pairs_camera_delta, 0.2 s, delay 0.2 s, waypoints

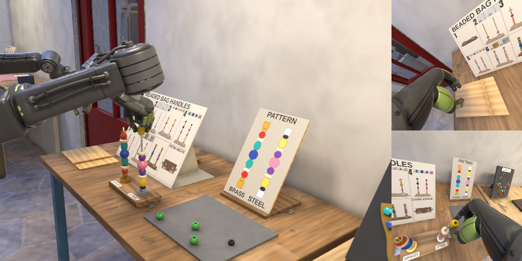R -160 -6 1125, -2 83 55, 100 2 1, 9, tips 16 29 124, 15 62 125, 7 45 64, -10 43 57, -21 41 52. L -444 -76 1475, -1 96 28, -60 22 -77, 25, tips 15 -27 125, 23 -67 125, 6 -66 126, -10 -40 66, -21 -39 60. Base. Camera 547, 2 -96 -27

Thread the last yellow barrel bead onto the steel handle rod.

R: position x=+0 y=+1 z=+13 rotation rx=-0.1 ry=+0.1 rz=-0.2 grip=-9 thumb thumb_x=-1 thumb_y=+7 thumb_z=-1 index index_x=+1 index_y=-8 index_z=-2 middle middle_x=+0 middle_y=+0 middle_z=+0 ring ring_x=+0 ring_y=+0 ring_z=+0 little little_x=+0 little_y=+0 little_z=-1 | L: position x=+0 y=+0 z=+0 rotation rx=-0.4 ry=+0.0 rz=+0.0 grip=+1 thumb thumb_x=+0 thumb_y=+0 thumb_z=+0 index index_x=+0 index_y=+0 index_z=+0 middle middle_x=+0 middle_y=-1 middle_z=-1 ring ring_x=+0 ring_y=+0 ring_z=+0 little little_x=+1 little_y=+0 little_z=-1 | base forward=+0 left=+1 turn_left=+0.0
